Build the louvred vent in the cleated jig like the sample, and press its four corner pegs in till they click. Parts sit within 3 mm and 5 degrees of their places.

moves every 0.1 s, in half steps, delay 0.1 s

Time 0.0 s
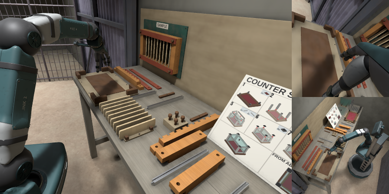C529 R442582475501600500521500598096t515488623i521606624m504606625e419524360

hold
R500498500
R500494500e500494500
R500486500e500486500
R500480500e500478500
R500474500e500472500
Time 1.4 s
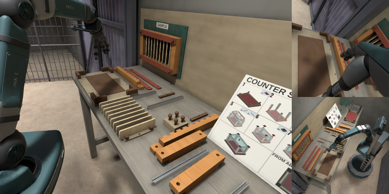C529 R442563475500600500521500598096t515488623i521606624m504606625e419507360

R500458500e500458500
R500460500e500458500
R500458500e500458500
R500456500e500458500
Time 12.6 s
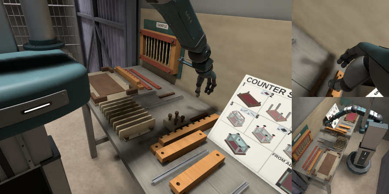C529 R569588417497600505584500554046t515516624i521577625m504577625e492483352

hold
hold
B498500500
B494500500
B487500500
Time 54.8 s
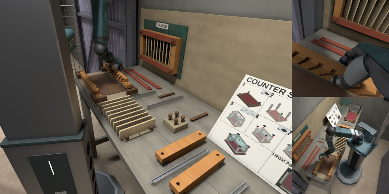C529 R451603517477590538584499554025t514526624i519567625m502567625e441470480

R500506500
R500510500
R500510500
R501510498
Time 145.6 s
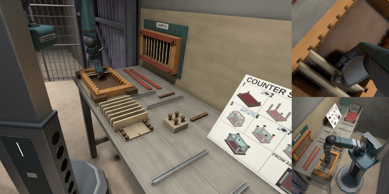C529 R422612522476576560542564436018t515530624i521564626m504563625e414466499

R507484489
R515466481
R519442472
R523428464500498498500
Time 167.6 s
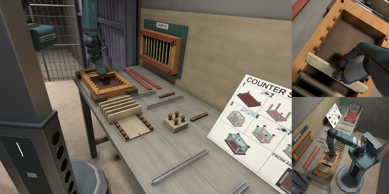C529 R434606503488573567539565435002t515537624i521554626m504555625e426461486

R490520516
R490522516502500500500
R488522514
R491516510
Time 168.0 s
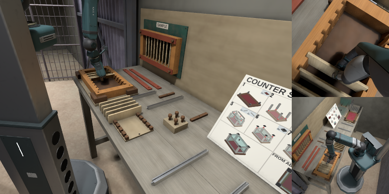C529 R432611506488573567539566436002t515537624i521554626m504555625e426465490

R497508505
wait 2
Rt501510497i499492497m500497499
Rt500503499i500497499m500499500
Rt500499500i500501500m500501500
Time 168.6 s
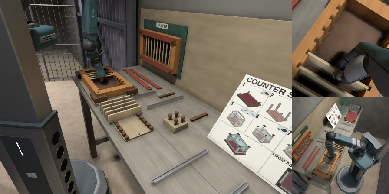C529 R431612508488573568539566436002t515537624i521554626m504555625e425468492

Rt500497500i500503500m500503500
Rt500495500i500505500m500505500
Rt500493500i500510499m500507500
Rt500496500i500507499
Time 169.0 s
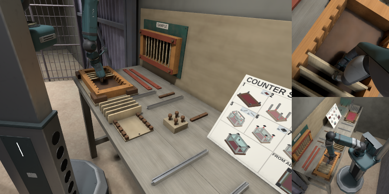C529 R431612508488573568539566436009t515534624i521557626m504558625e425467491

hold
R500498498
R507484489
R515466481498500500500i500499500
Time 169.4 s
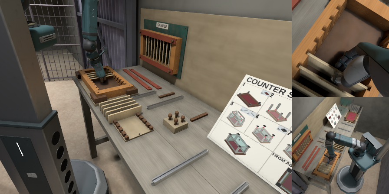C529 R431612507488573568539566436019t515530624i521564625m504563625e425467491

R521442472
R525424465499500498500t500501500
R535428449499498494500
R546442431498498491500
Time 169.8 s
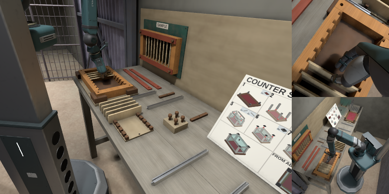C529 R435601502489574567539565435018t515530624i521563625m504563625e425456483

R555458419498500491500
R556470413497500489500
R555480408497500489500
R552486406495500488500
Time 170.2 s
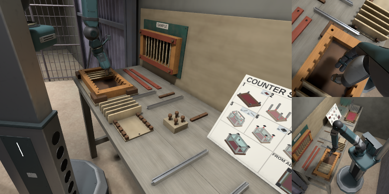C529 R446591486493575566544561435018t515531624i521563625m504563625e430447467

R549492401493500488500
R545498398493500488500
R540500394491498487500
R534500393488498489500
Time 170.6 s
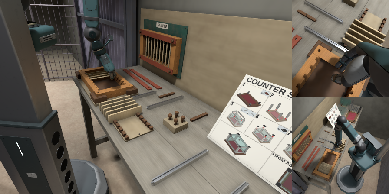C529 R456589466499578562549554432018t515531624i521563625m504563625e436445451

R530502392488498491500
R528504392488500491500
R532508393486498490500
R538514394485498492500
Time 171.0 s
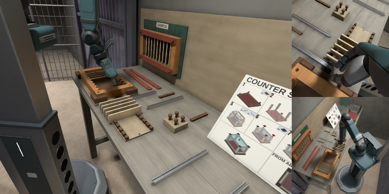C529 R463590444504583555554545429018t515531624i521563625m504563625e439446434

R545520400487498495500
R550524405487498495500
R550526413489498495500
R545524425490498498500
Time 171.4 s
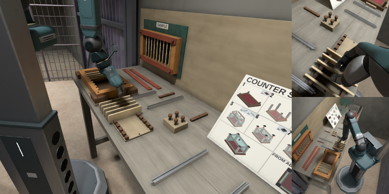C529 R473594424507588547557535426018t515531624i521563625m504563625e442451420

R533518442492498498500
R521512458494498499500
R510506478
R502502490
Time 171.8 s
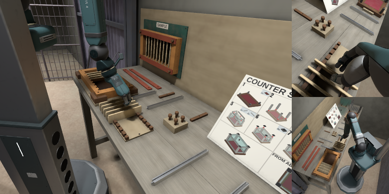C529 R480598411508590542559530425018t515531624i521563625m504563625e444456412

hold
hold
R500518500
R500536500
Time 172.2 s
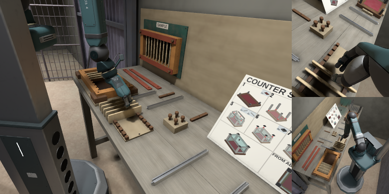C529 R481598410508591542559530425018t515531624i521563625m504563625e444456412

R500550500
R498554500
R499546498
R499532498
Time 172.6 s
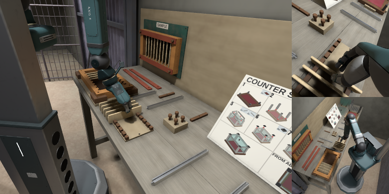C529 R481608410508590542559530425018t515531624i521563625m504563625e448465410

R500522500
R498518500
R500510500
hold
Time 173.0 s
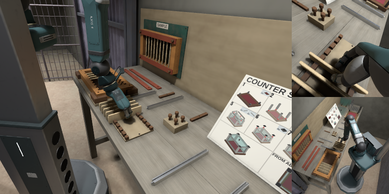C529 R480613410508591542559530425018t515531624i521563625m504563625e450470410

hold
R498500500
Rt500505500i500496500m500495500
hold
Rt500505500i500495500m500494500
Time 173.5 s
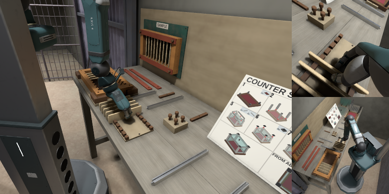C529 R480614410508591542559530425013t515533624i521561625m504561626e450471410

Rt500505500i500495500m500494500
Rt500505500i500495500m500494500
Rt500500499i500495500m500499500
Rt500504498i500498499m500498498
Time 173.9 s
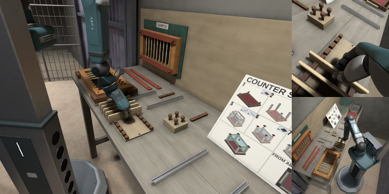C529 R480614410508591542559530425005t515536625i521556626m504556626e450471410

Rt501510497i500496498m500497498
Rt502515495i500494497m500495498
R500500500i499493497
R500498500i499492497m501495498
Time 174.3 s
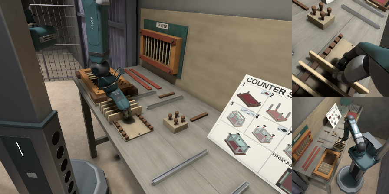C529 R480614410508591542559530425003t515537624i521556625m504556626e450471410

R500484500t501513496
R500464500
R500442502
R494428507
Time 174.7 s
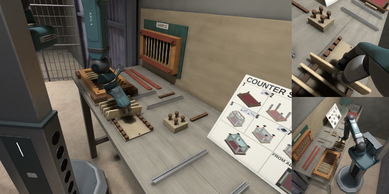C529 R480609410508591542559530425002t516538624i521556625m504555625e449468410

R481426528502500499500
R465434551506502499500
R452446569508502502500
R446458579510500502500
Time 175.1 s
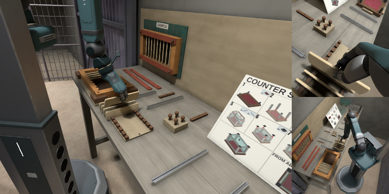C529 R475594417509589544558531425002t516538624i521556625m504555626e443453415

R450466587512500503500
R457472592513500505500
R466476599513500505500
R473480604513500505500
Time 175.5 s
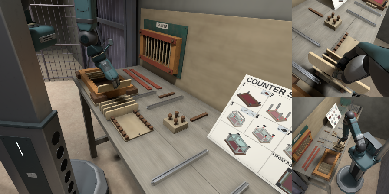C529 R465587434507586551557539428002t516538624i521556625m504555626e438445426

R476486605513500507500
R476488607513498507500
R472490606513498507500
R466492605512498509500
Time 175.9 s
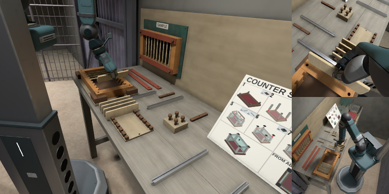C529 R460584456503581559556548432002t516538624i521556625m504555626e435441440

R461498602510498509500
R457504601510498509500
R450516597508498510500
R447528590508498510500
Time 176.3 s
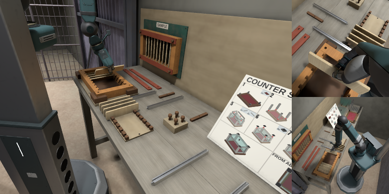C529 R451584476497576565553556436002t516538624i521556625m504555626e430440455

R453542575506498508500t500511496
R463552557505500505500
R475548537503500505500
R485536521
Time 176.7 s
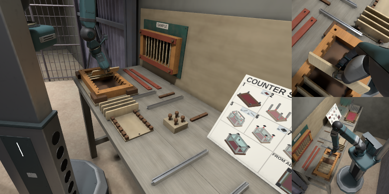C529 R442593490493573567550561439002t516538624i521556625m504555626e429448470

R491520510
hold
hold
hold
R498508501502504499500
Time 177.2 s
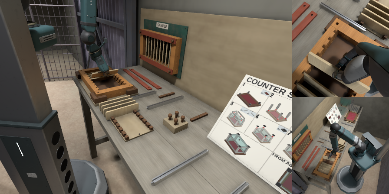C529 R441597492492573568550562439002t516538624i521556625m504555626e430453475

R493518504504508499500
R492526506504508501500
R494526507504506501500
R497522503
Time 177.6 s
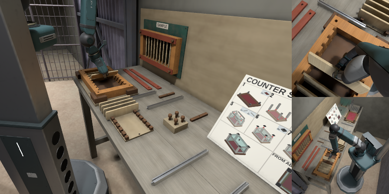C529 R440600493495571570547563439002t516538624i521556625m504555626e432457477

R498516501
R499510504
R497508505
R497508505
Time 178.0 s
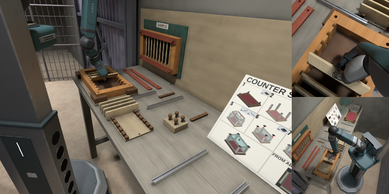C529 R440603494496571571546564439002t516538624i521556625m504555626e433461479

R497508505502502500500
R497508505
R494510507
R494512509
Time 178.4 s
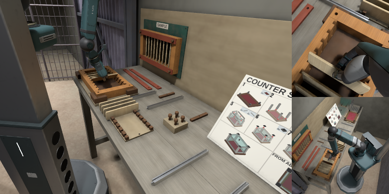C529 R439605495496570571546565439002t516538624i521556625m504555626e433463481

R493516513
R492518515502500500500
R490520514
R490520514502500500500
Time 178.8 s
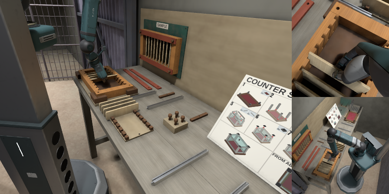C529 R437608498495569572545565440002t516538624i521556625m504555626e432467484

R491518512
R494512507
Rt499511496m500495497
R500500502500500500500
